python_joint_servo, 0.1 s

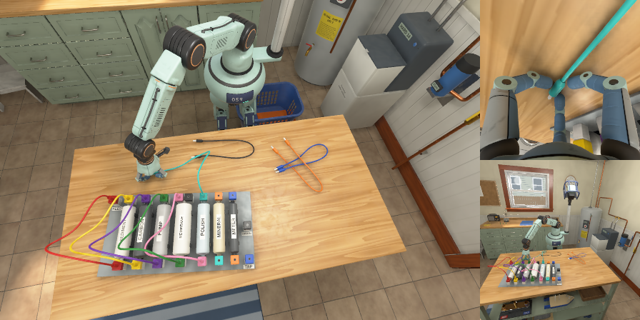R joints 43 57 70 -2 44 -45, 448 -460 2, 0 -12 -99, 100 7 -1, 27, tips 0 -22 132, 18 11 132, -19 10 132. Torso joints 304. Base. Camera 884 -197 937, -42 12 -90, 19 98 4
arm.servo_j([0.745, 0.990, 1.228, -0.032, 0.763, -0.787])
arm.gripper.move(0.027)
arm.move_thumb(0.000, -0.022, 0.132)
arm.move_index(0.018, 0.011, 0.132)
arm.move_middle(-0.019, 0.010, 0.132)
torso.move(0.304)
base.move(0.000, 0.000, 0.000)

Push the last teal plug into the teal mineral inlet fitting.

arm.servo_j([0.745, 0.991, 1.227, -0.033, 0.763, -0.786])
arm.gripper.move(0.024)
arm.move_thumb(0.000, -0.019, 0.132)
arm.move_index(0.016, 0.010, 0.133)
arm.move_middle(-0.016, 0.009, 0.132)
